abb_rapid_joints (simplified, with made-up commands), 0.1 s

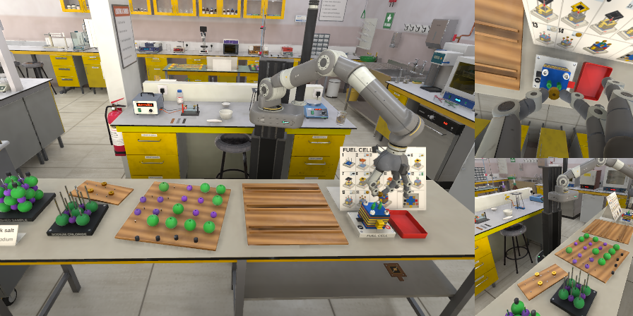R joints -47 56 -9 61 -13 75 -94, 581 485 179, 0 0 -100, -37 93 0, 19, tips 0 -22 176, 30 97 176, 0 20 178, -30 95 177. Torso joints 872. Base. Camera 1499 80 775, -86 -16 -49, -20 98 3
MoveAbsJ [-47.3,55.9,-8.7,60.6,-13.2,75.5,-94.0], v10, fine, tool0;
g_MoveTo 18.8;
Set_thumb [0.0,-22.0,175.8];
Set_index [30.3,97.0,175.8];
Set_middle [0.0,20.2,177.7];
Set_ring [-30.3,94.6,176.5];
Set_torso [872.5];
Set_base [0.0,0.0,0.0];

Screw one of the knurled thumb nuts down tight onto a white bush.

MoveAbsJ [-47.2,55.9,-8.6,60.6,-13.1,75.5,-94.1], v150, fine, tool0;
g_MoveTo 4.4;
Set_thumb [0.0,-15.5,173.6];
Set_index [30.3,97.3,175.7];
Set_middle [0.0,8.7,173.8];
Set_ring [-30.3,95.5,176.3];
Set_base [0.0,0.0,1.6];
